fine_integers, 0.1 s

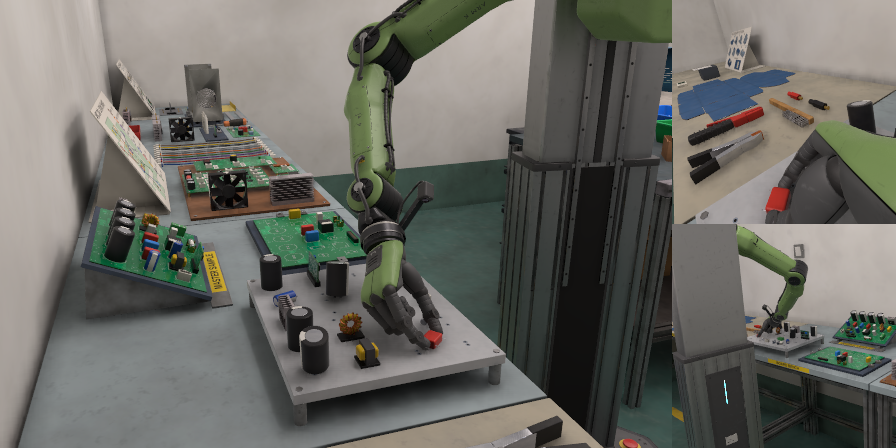R 339 -443 14, 43 51 -75, 76 -65 0, 13, tips 15 26 124, 15 64 125, 7 44 63, -10 42 56. Base. Camera 1022 -637 414, -94 10 -33, 12 99 -2
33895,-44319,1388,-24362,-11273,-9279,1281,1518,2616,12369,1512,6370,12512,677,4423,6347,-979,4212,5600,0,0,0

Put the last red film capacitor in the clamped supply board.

33879,-44346,1760,-24405,-11250,-9112,0,1557,3405,12181,1603,5536,12297,676,4442,6322,-976,4227,5558,2,0,2
